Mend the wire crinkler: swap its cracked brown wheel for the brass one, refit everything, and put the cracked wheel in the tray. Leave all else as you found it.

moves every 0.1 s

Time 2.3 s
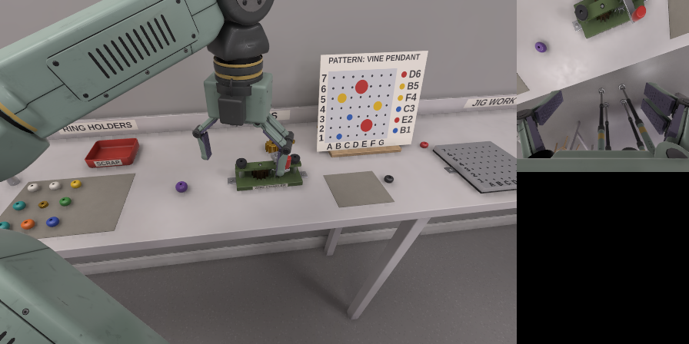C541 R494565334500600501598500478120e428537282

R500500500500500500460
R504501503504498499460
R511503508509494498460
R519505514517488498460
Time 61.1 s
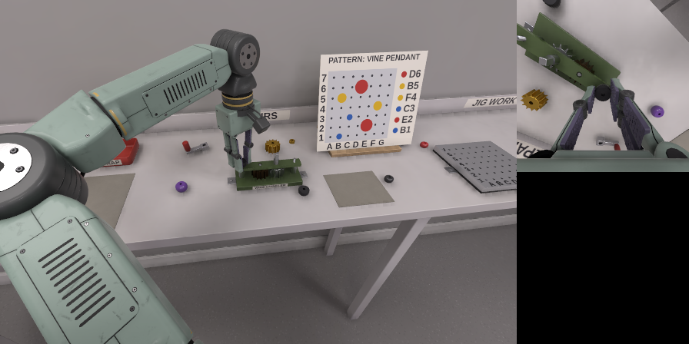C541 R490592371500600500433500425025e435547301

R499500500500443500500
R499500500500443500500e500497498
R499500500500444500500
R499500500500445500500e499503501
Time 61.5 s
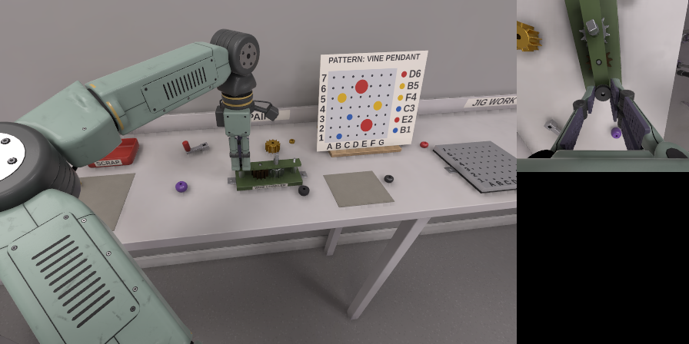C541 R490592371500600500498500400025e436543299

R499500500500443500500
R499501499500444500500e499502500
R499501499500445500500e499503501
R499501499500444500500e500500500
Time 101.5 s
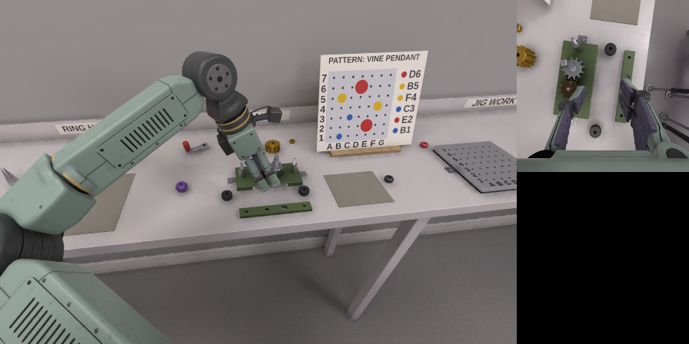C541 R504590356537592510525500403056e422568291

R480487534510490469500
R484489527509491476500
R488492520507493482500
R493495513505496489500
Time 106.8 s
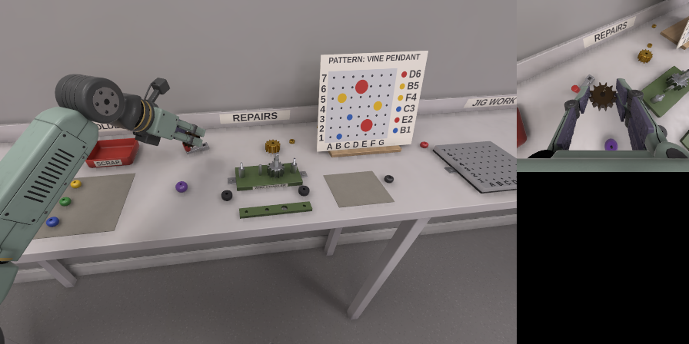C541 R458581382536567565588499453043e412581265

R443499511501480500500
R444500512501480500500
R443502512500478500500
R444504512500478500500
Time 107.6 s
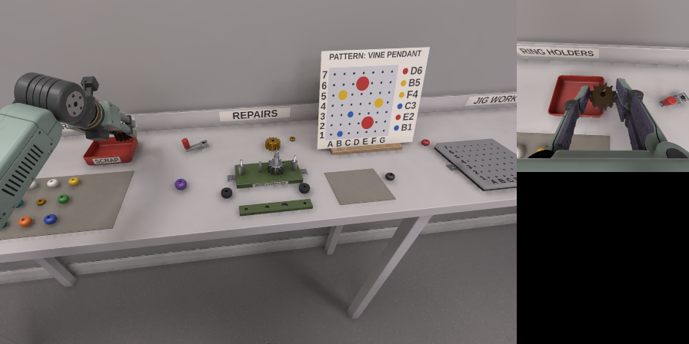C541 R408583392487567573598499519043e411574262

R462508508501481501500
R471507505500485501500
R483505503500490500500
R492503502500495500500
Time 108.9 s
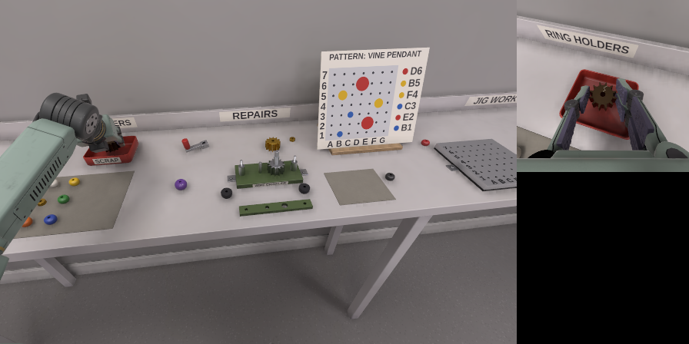C541 R396596396470567568592500540043e412576266

R500513499
R500509499
R500504500e499498498
R500501500
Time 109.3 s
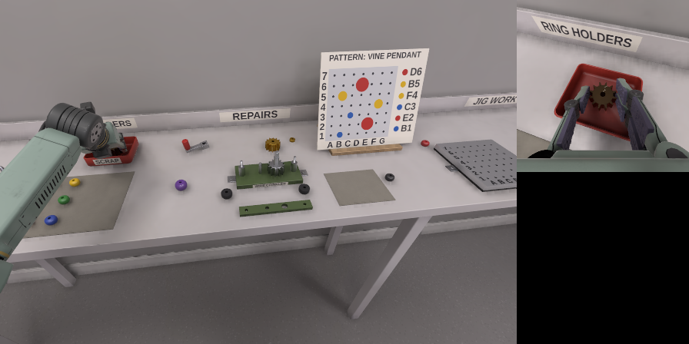C541 R396600396470567568592500540043e412579266

R500500500500500500510
R500501499500500500509
R500500500
hold
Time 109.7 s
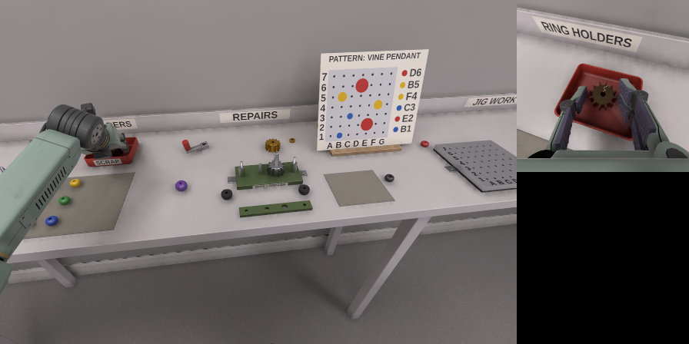C541 R396600396470566569592500540052e412579266

hold
hold
R500488500
R502475500500501500504
R512466500500504500500
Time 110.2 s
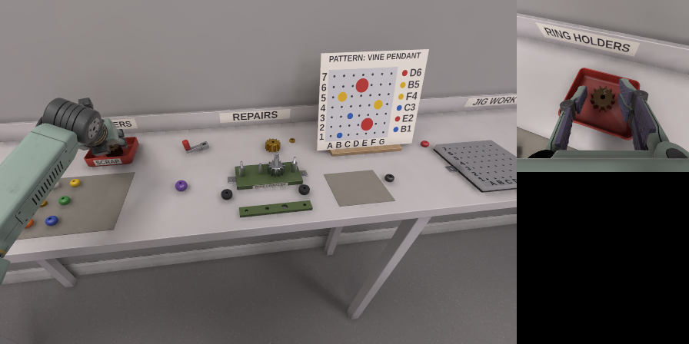C541 R396595396470566569592500540052e412576266

R524469501500507500500
R539481503500512500500
R552494503500517500500
R558501503500519500500
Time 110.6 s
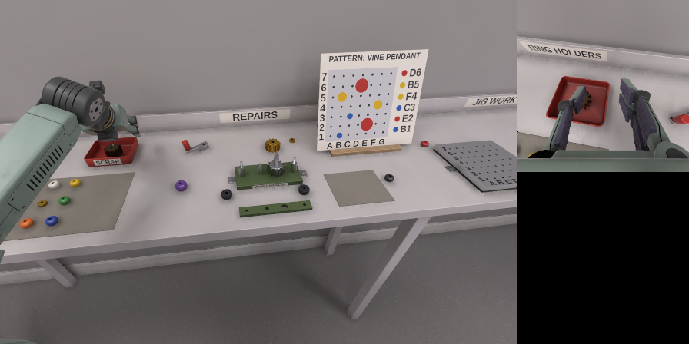C541 R411587397482566573597500524056e412573266

R560501503500520500500
R560502504500520500500
R559502503500520500500
R558501503500519499500
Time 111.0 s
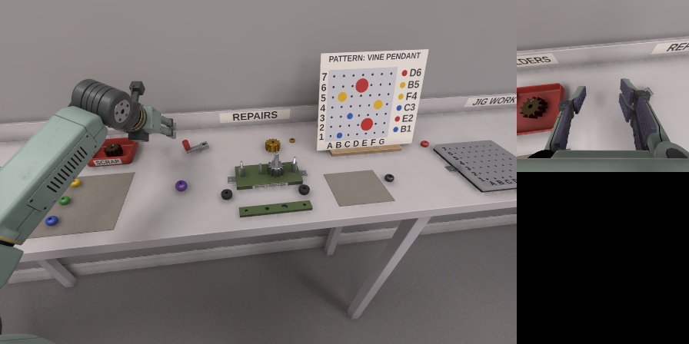C541 R436587398502566575600501496056e412576269

R559501503500519499500
R558501503500519500500
R559501502501520500500
R559501502501520499500
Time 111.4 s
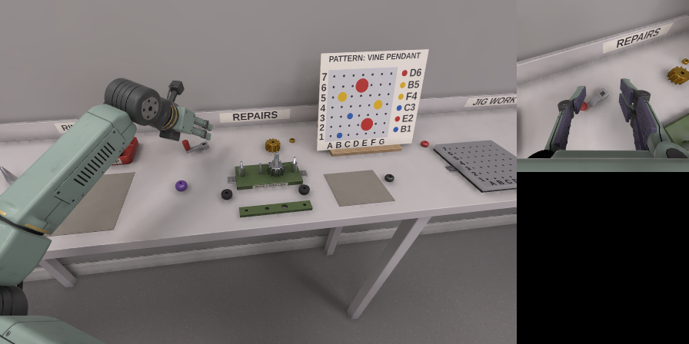C541 R461588399523566571595501468056e415578276

R557502503500519499500
R559502503500519500500
R559501502500519500500
R557501502500519500500
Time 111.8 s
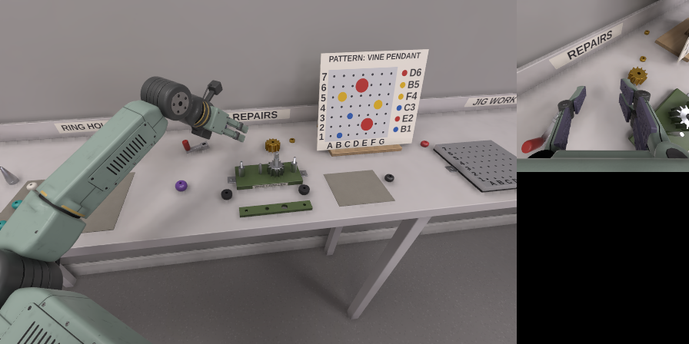C541 R485588400542566562583500444056e419580287

R554501502500518499500
R544501502500515499500
R534500501500511500500
R520500500500507500500
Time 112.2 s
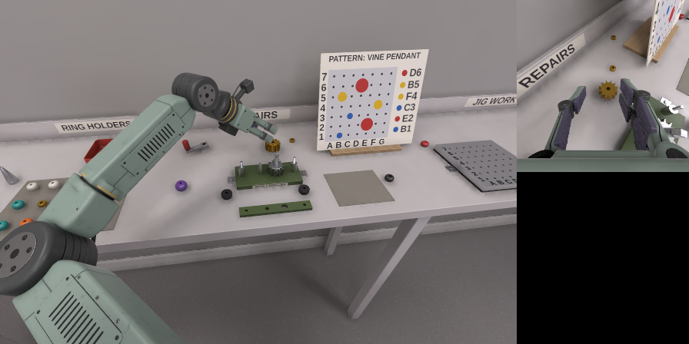C541 R504589400555566552569500427056e425581298

R511500500
hold
R501500500
hold
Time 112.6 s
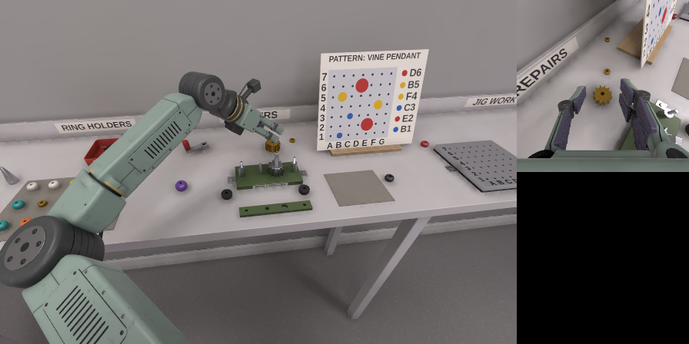C541 R507589400556566550567500425056e426581299

R500501500500501500500
hold
R500500500
R501501500
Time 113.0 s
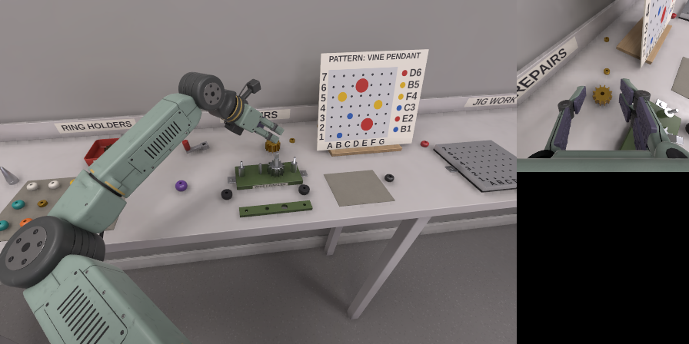C541 R507589400557566550566500425056e426581299

R503509502
R505518505
R506523507
R506521507
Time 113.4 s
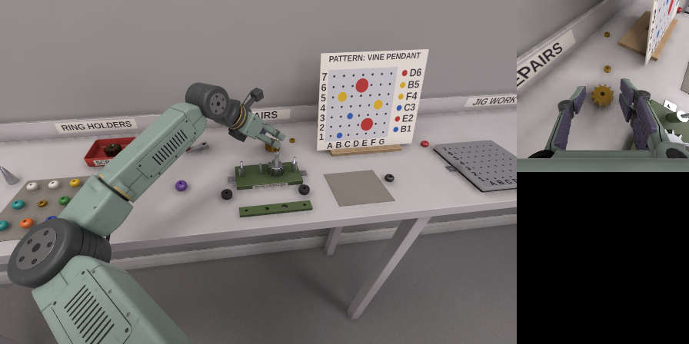C541 R509595402557566550566500425056e427584300

R505518505
R503513503
R502508502
R502504501
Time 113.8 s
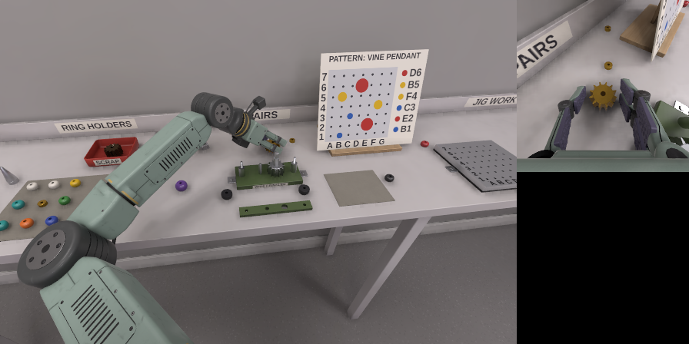C541 R511601404557566550566500425056e428587301

R501502501
hold
R500500500500500500460
R500500500500500500460
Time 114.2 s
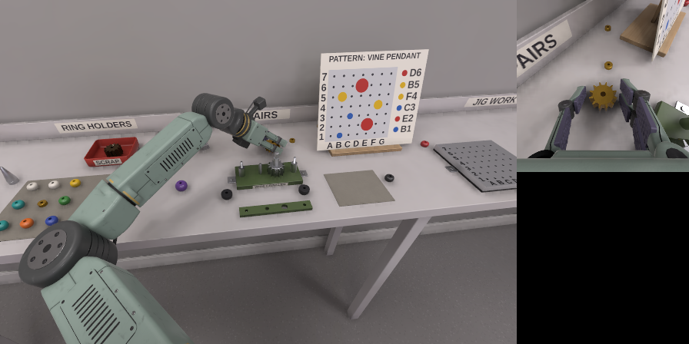C541 R511601404557566550566500425053e428587301

R500500500500500500460
R500500500500500500460
R500500500500500500460
R500500500500500500490
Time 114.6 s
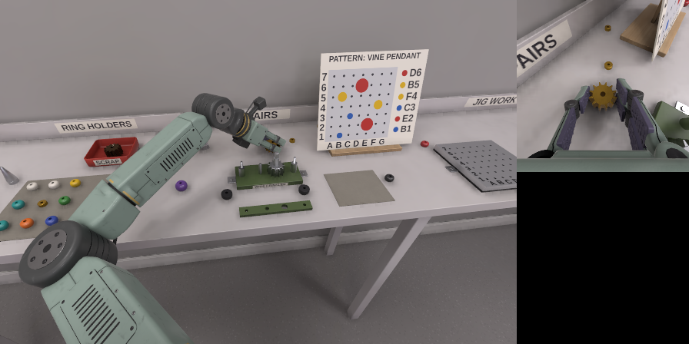C541 R511601404557566550566500425043e428587301

R500500500500500500490
R500500500500500500490
hold
hold
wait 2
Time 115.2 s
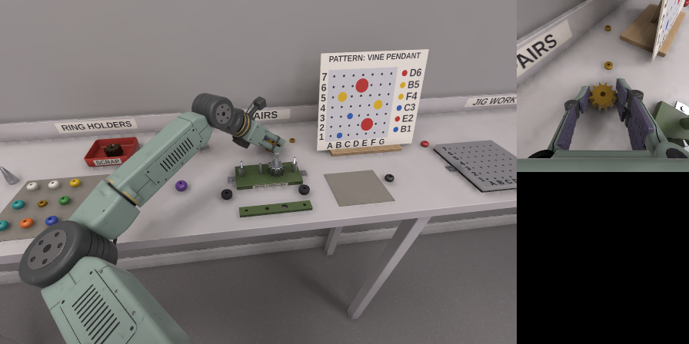C541 R511601404557566550566500425043e428587301

R500490499
R500478498
R498465494501502500500
R496459488501504500500
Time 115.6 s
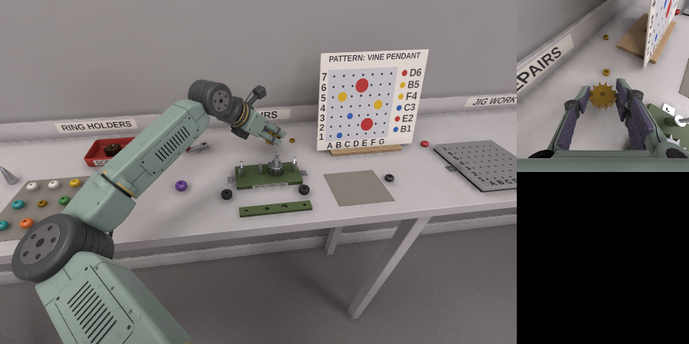C541 R510592402557566549565500424043e428583302

R492459478500507500500
R490464468500510500500
R487479459500512500500
R486493453500514499500
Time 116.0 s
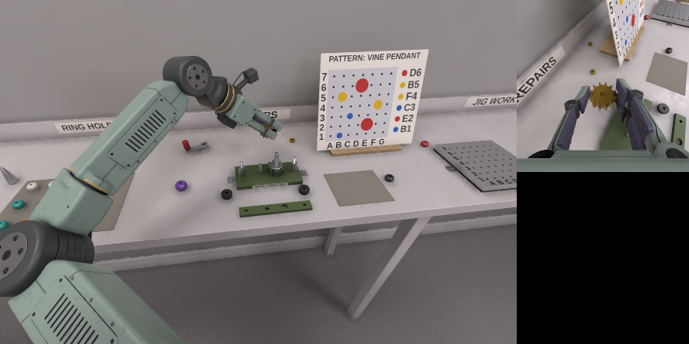C541 R506579388563566541553501415043e424579296

R485503453500514499500
R487510458500514500500
R491515470499510500500
R495517483499506500500
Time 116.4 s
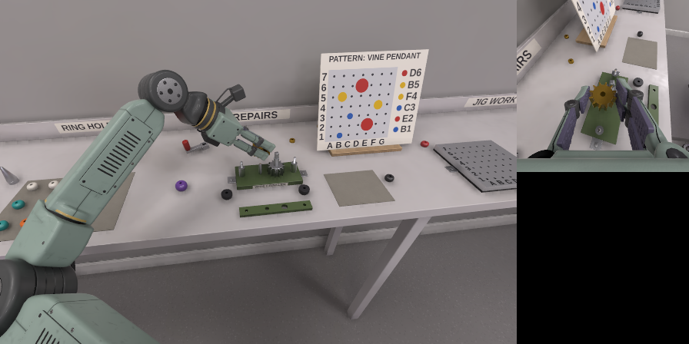C541 R501584373570565530539500408043e419587287

R497514492
R499508497
hold
R500501500
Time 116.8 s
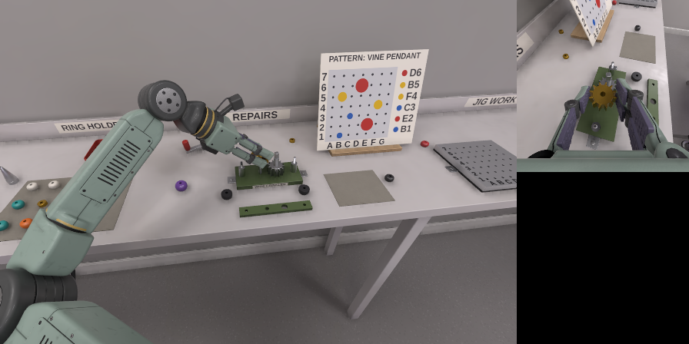C541 R501587372570566528537500407043e419590285

hold
hold
R500505500
R500510500500501500500
R500512500
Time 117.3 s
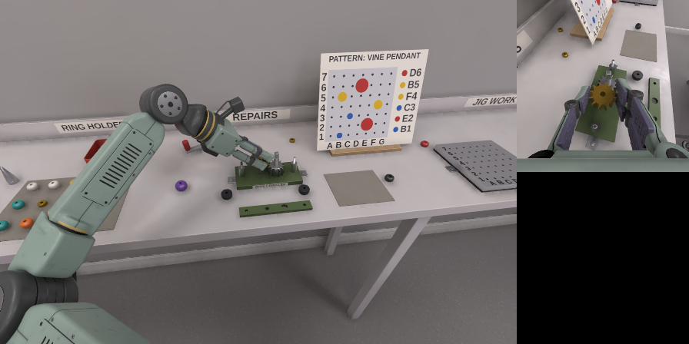C541 R501589372570566528537500407043e419591285

R500509500
R500506500
R500504500
hold
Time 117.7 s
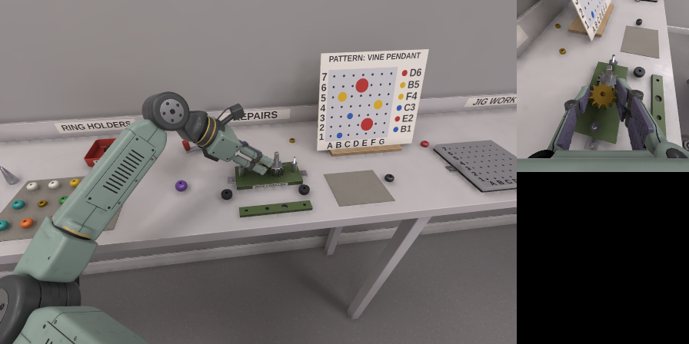C541 R501592372570566528537500407043e419593284

hold
hold
R500505500
R500510500
R500512500
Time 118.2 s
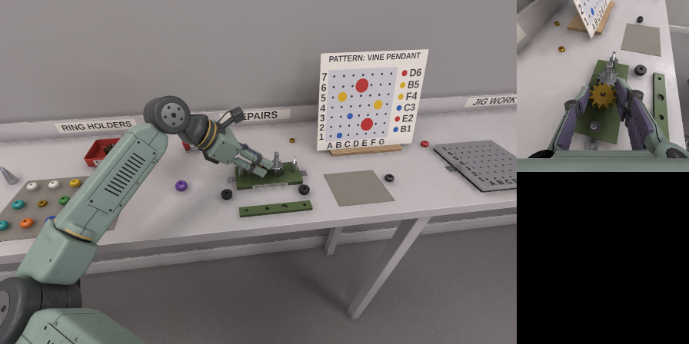C541 R501595372570566528537500407043e419595284

R500509500
R500506500
R500503500
R500501500
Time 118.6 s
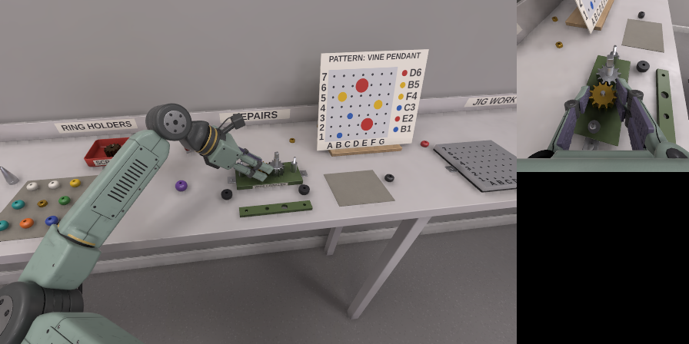C541 R501598372570566528537500407043e419597283

R500501500500500500510
hold
hold
hold
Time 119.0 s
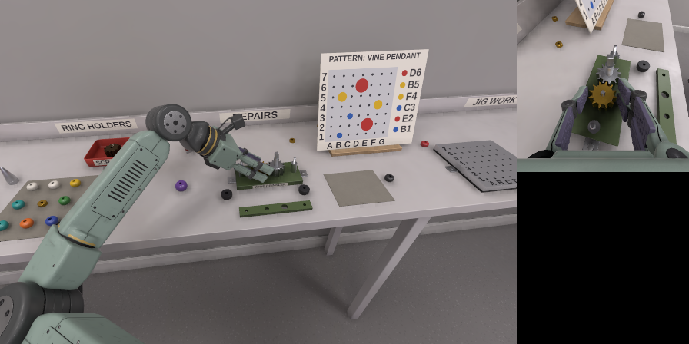C541 R501598372570566528537500407053e419597283

hold
hold
R496490498
R492479496499500500487
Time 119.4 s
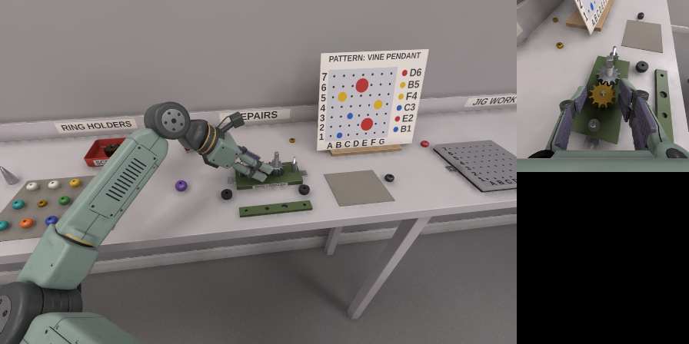C541 R500595371570566528537500407053e419596283

R490470491498501503500
R493471486497503508500
R503484478494505517500
R514499470491508526500
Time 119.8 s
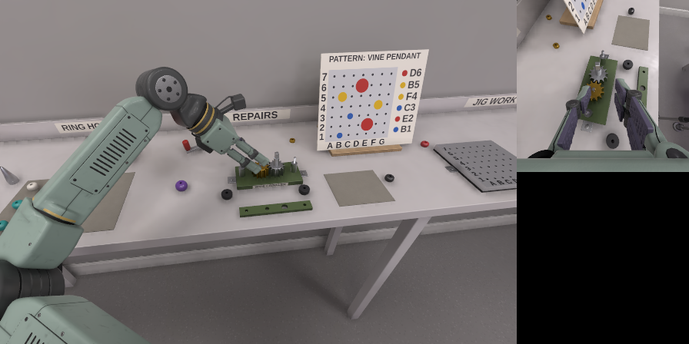C541 R499587364559578520532500405040e418583284

R520509467491509531500
R520511467492509531500
R518510469492509530500
R516509472494508527500
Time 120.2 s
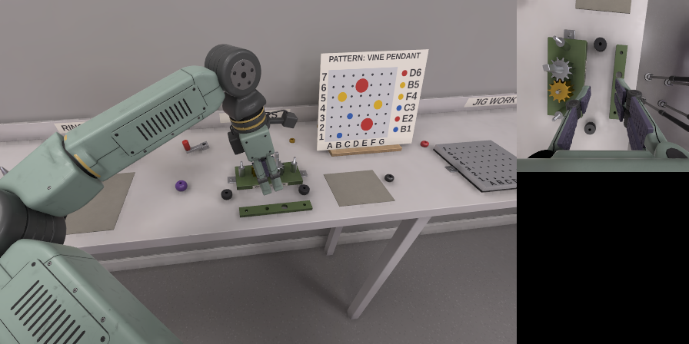C541 R507591351521598504519500402040e425560294

R513507478496506521500
R510505483497505516500
R506502490498503509500
R503501495499502505500
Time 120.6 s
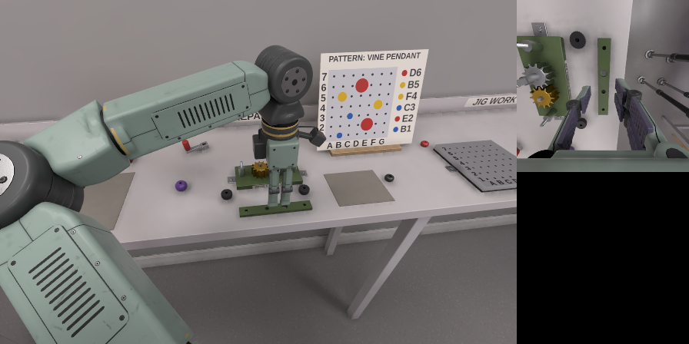C541 R511593344501600501513500401040e433549300

hold
hold
hold
R500509500
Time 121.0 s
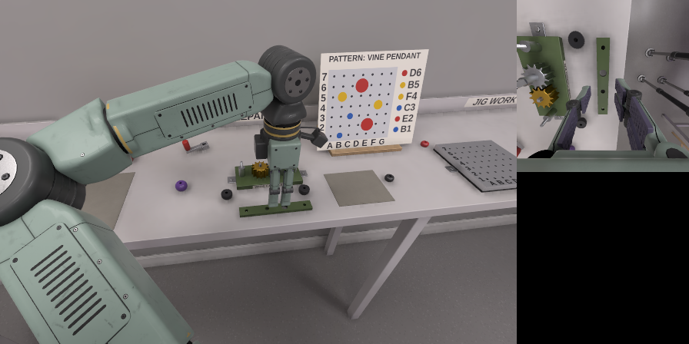C541 R511593344500600500513500401040e434548300

R500517500
R500521500
R500519500
R500516499
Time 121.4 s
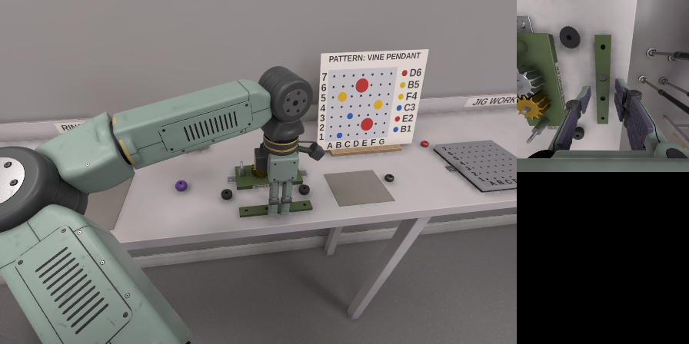C541 R511601344500600500513500401040e432552301

R500512500
R500507500
R500504500
hold
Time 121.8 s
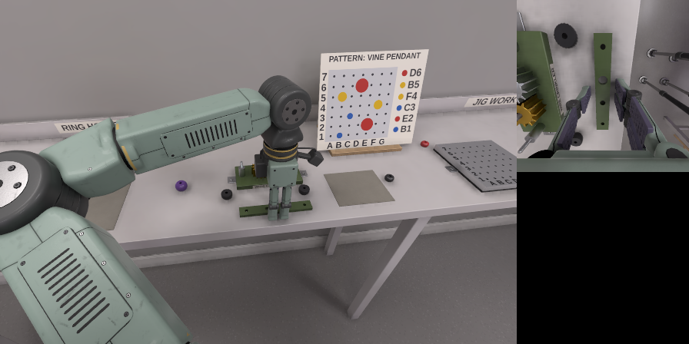C541 R511604344500600500513500401040e432553301

R500501500
R500500500499500500460
hold
R500500500500500500500
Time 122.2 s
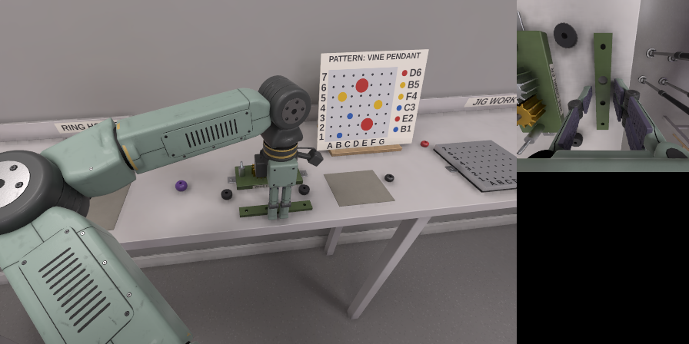C541 R511604344500600500513500401032e432554301

hold
hold
hold
hold
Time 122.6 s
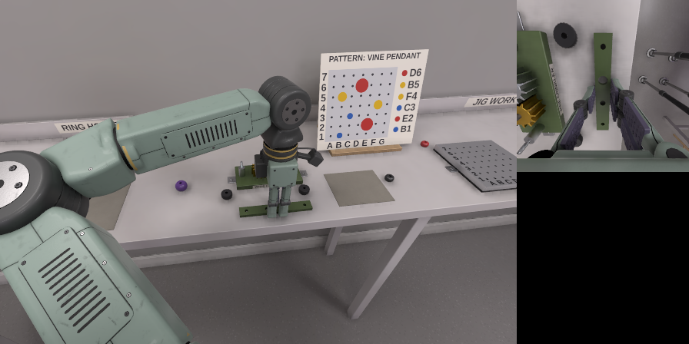C541 R511604344500600500513500401023e432554301

hold
hold
hold
R500490500
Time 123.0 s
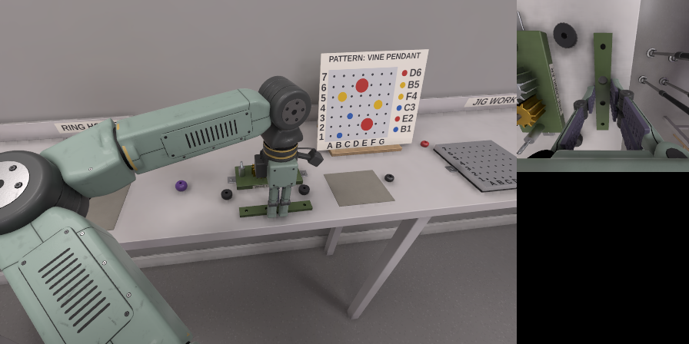C541 R511604344500600500513500401023e432554301

R500479503
R498469512
R497464523
R496466532
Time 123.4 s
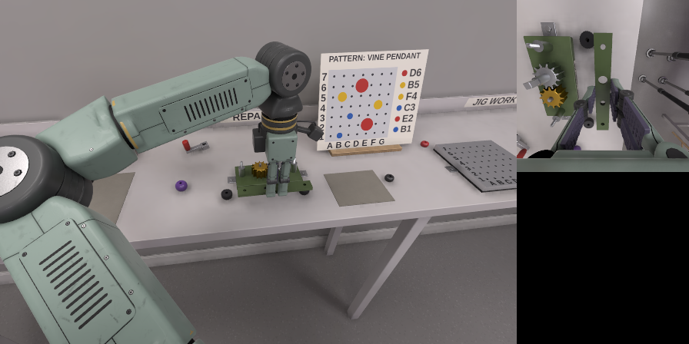C541 R510591351500600500513500401023e435549302

R496469538
R495472541
R495476540
R495488535
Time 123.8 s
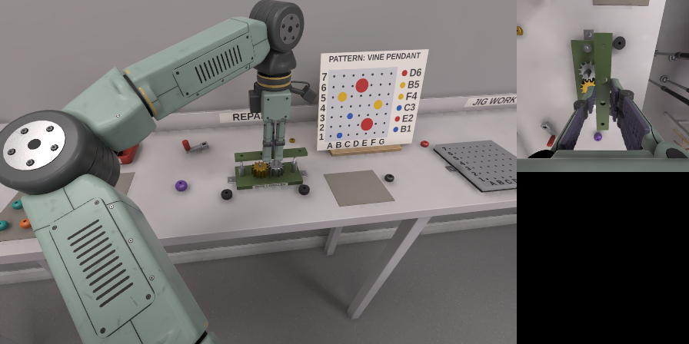C541 R508580367501600499513499401023e443545308

R496501527
R498508515
R500507506
R500504501
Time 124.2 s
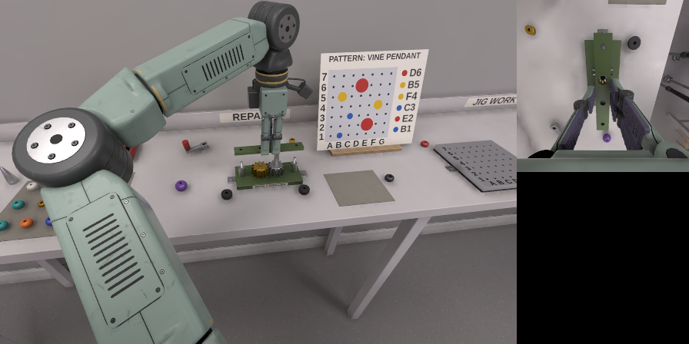C541 R507582373500600500513500401023e446545311

hold
hold
hold
R500507500
R499513500
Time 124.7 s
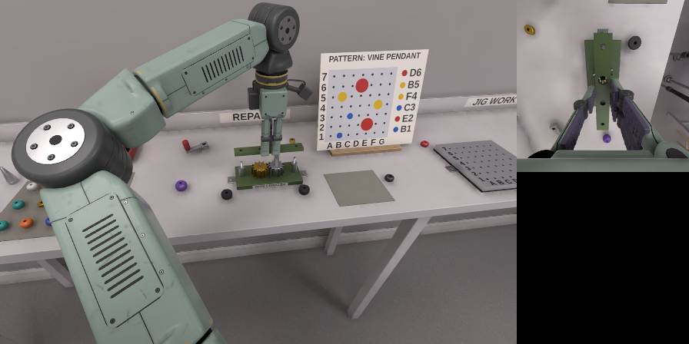C541 R507582373500600500513500401023e445546311

R499516500
R500514499
R500509499
R500506500
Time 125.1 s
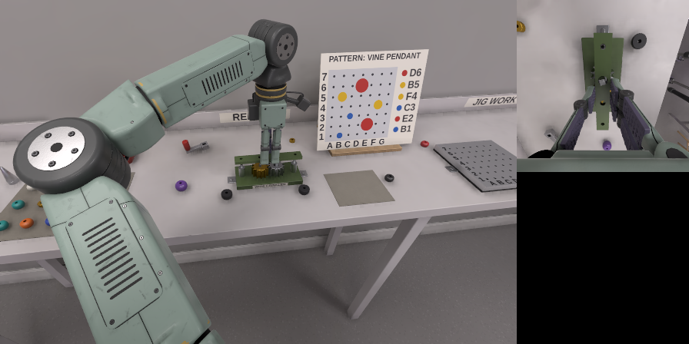C541 R507589373500600500513500401023e444549311

hold
hold
hold
R500506500
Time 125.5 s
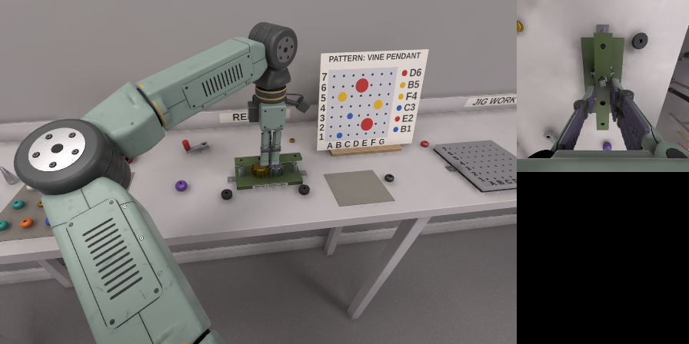C541 R507590373500600500513500401023e444549312

R500512500
R500512500
R500506500
R500502500
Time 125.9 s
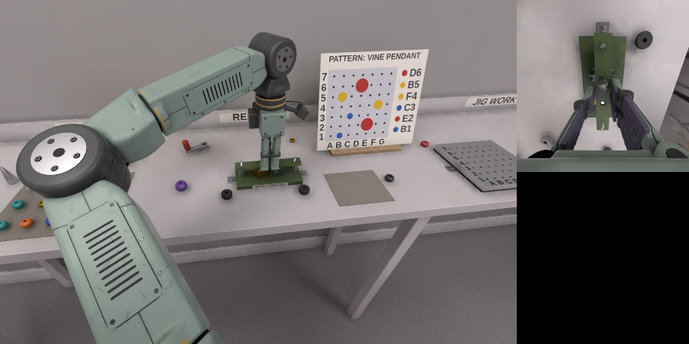C541 R507594373500600500513500401023e443551312

R500501500500500500513
hold
hold
hold
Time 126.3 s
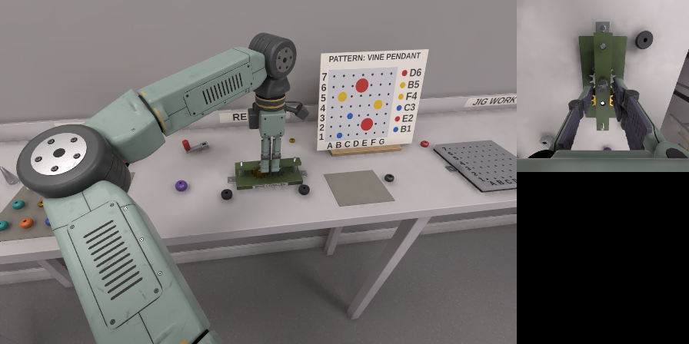C541 R507594373500600500513500401036e443551312

hold
hold
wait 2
R500490500
R499479499500499500506
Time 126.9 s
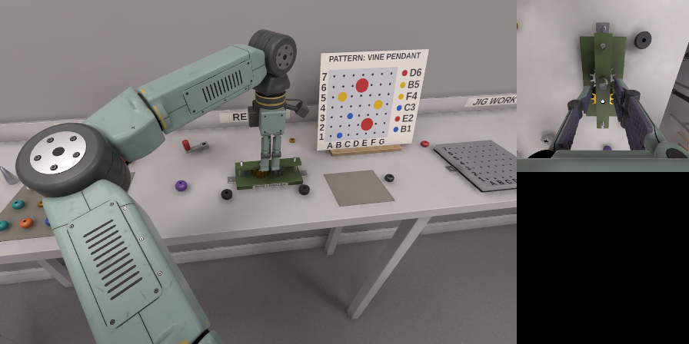C541 R507591373500600500513500401036e443551312

R495470496500495500500
R489469492500487500500
R477480484500473500500
R468494477500462500500
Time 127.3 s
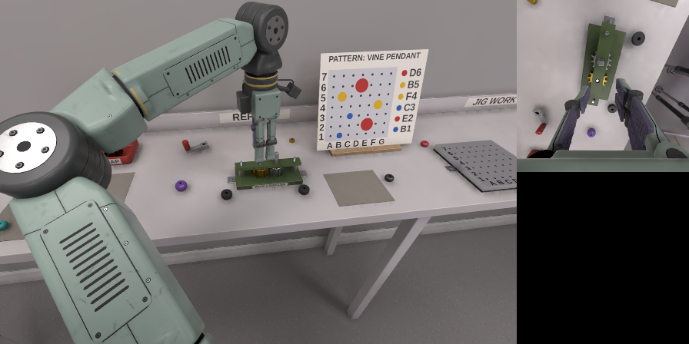C541 R502582369500600500533500406042e441544306

R463503473499456500500
R463508473499456500500
R468515477500462500500
R475522482500470500500
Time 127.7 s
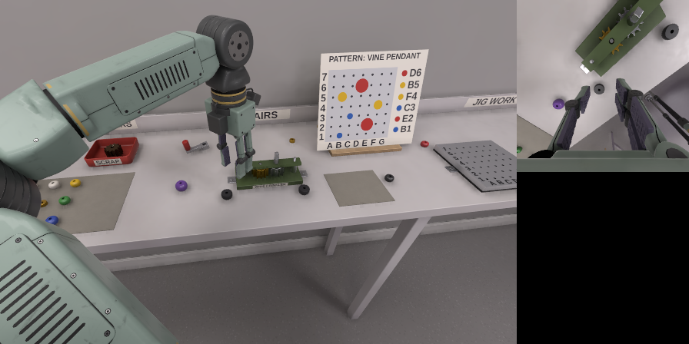C541 R486586358500600501583500445042e430541291

R483523487499479500500
R489519492499487500500
R494512496500493500500
R497507498500496500500
